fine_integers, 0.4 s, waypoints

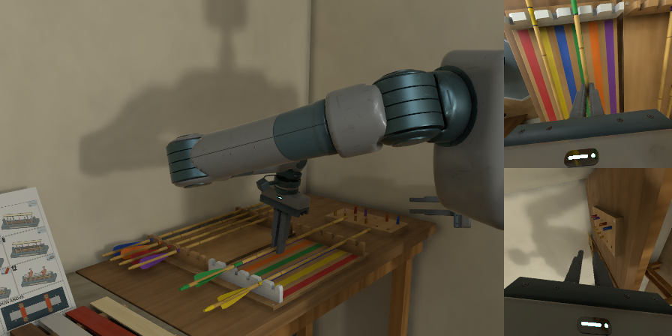R 617 -262 95, 74 66 -12, -32 18 -93, 24. L 563 232 50, 12 7 -99, 90 42 14, 7. Base. Camera -620 803 581, 90 -38 -23, -39 -92 0
61670,-26203,9466,-14127,9567,-3632,2359,56274,23244,5046,16416,25899,1871,748,0,0,0

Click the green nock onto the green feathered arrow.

61637,-26271,9409,-14115,9573,-3618,2359,56237,23112,3735,16393,25947,1888,47,-17,11,1
